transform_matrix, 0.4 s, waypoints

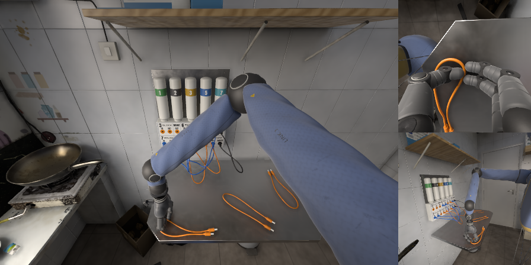R 534 234 3, 0 -1 -100, 100 4 0, 0, tips 0 -13 158, 15 10 160, -15 9 160. Base. Head 7 31. Camera 146 11 772, 85 11 -52, 13 -99 0
matrix: -0.040 0.999 -0.003 0.534 0.999 0.040 -0.006 0.234 -0.006 -0.004 -1.000 0.003; gripper: 0.000; thumb: 0.000 -0.013 0.158; index: 0.015 0.010 0.160; middle: -0.015 0.009 0.160
base: 0.000 0.000 0.000
head: 0.130 0.537

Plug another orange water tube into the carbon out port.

matrix: -0.039 0.999 -0.002 0.535 0.999 0.039 -0.004 0.233 -0.004 -0.003 -1.000 0.003; thumb: 0.000 -0.010 0.157; index: 0.015 0.008 0.159; middle: -0.015 0.006 0.159
head: 0.129 0.538
